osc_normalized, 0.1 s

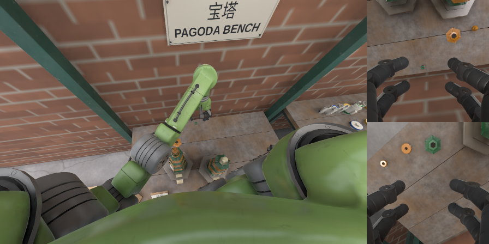R 168 -503 318, 0 0 -100, 58 81 0, 57, tips 18 -37 146, 18 36 147, -18 36 146, -18 -36 147. L 420 -135 406, -1 -1 -100, 18 98 -1, 50, tips 19 33 147, 18 -33 147, -18 -33 147, -18 33 147. Base. Camera 97 -10 951, 48 -7 -87, -15 -99 0

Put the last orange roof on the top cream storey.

[0.000, 0.000, 0.000, 0.000, 0.000, 0.000, 0.09, 0.000, 0.000, 0.000, 0.000, 0.000, 0.000, 0.000, 0.000, 0.000, 0.000, 0.000, 0.000, -0.003, 0.049, -0.025, -0.002, -0.012, -0.028, 0.21, 0.000, 0.000, 0.000, 0.000, 0.000, 0.000, 0.000, 0.000, 0.000, 0.000, 0.000, 0.000, 0.000, 0.000, 0.000]
